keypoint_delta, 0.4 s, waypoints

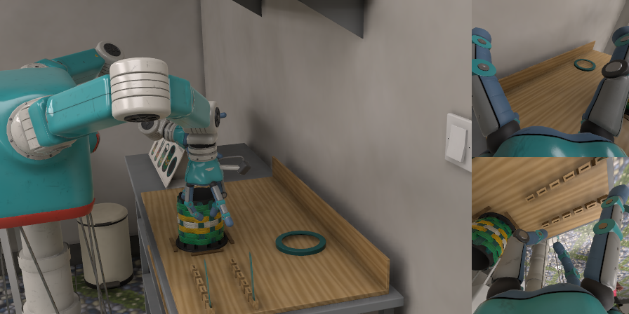R -85 503 1256, 0 100 1, -83 1 -55, 17, tips 0 -15 123, 92 0 112, 0 16 123, -96 0 109. L -81 480 1749, 89 14 -43, -22 -70 -68, 126, tips 0 94 109, 92 0 111, 0 -94 110, -95 0 109. Base. Camera 1492, -1 29 96, 100 4 0

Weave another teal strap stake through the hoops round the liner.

R501513355512499489493500509t500500500i503500498m500500500r500500500 L500500500t500499500i502500499m500500500r501500500 B500500500
